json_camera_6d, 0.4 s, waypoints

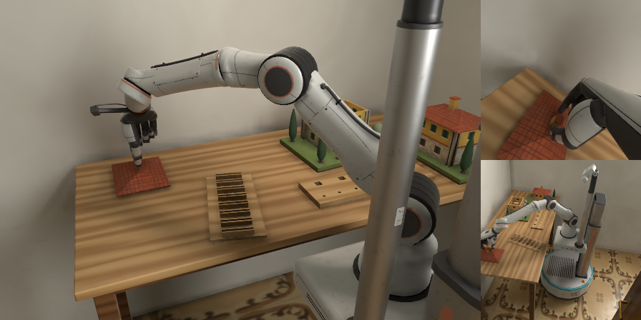R -323 -12 1230, 2 89 46, -35 -42 84, 22, tips 21 36 176, 21 97 178, 9 62 105, -14 57 94, -30 56 85. Base. Camera 621, -3 -89 -46
{"arm": {"position": [-0.323, -0.012, 1.230], "rotation": [-0.938, 0.174, -0.301, -0.348, -0.424, 0.836], "gripper": 0.022, "thumb": [0.021, 0.036, 0.176], "index": [0.021, 0.097, 0.178], "middle": [0.009, 0.062, 0.105], "ring": [-0.014, 0.057, 0.094], "little": [-0.030, 0.056, 0.085]}, "base": [0.000, 0.000, 0.000]}

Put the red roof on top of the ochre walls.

{"arm": {"position": [-0.323, -0.012, 1.230], "rotation": [-0.937, 0.176, -0.301, -0.349, -0.425, 0.835], "gripper": 0.017, "thumb": [0.021, 0.040, 0.176], "index": [0.022, 0.093, 0.178], "middle": [0.009, 0.062, 0.105], "ring": [-0.014, 0.057, 0.094], "little": [-0.030, 0.056, 0.084]}, "base": [0.000, 0.000, 0.000]}
